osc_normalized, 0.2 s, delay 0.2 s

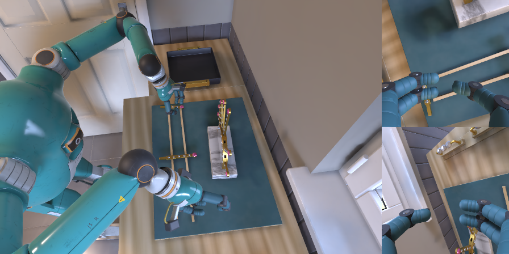R 598 -350 260, 62 -15 -77, -73 26 -64, 40, tips 0 -29 129, 12 28 131, -12 28 130. L 536 117 102, 35 0 -94, -38 -92 -13, 18, tips 0 18 130, 12 -17 131, -12 -17 131. Base. Camera 538 -531 853, 4 59 -81, 100 -10 -2

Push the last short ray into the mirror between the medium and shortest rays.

[0.000, 0.000, 0.000, 0.000, 0.000, 0.000, 0.36, 0.000, 0.000, 0.000, 0.000, 0.000, 0.000, 0.000, 0.000, 0.000, -0.034, 0.152, -0.066, -0.010, 0.188, 0.168, 0.70, 0.000, 0.000, 0.000, 0.000, 0.000, 0.000, 0.000, 0.000, 0.000, 0.000, 0.000, 0.000]
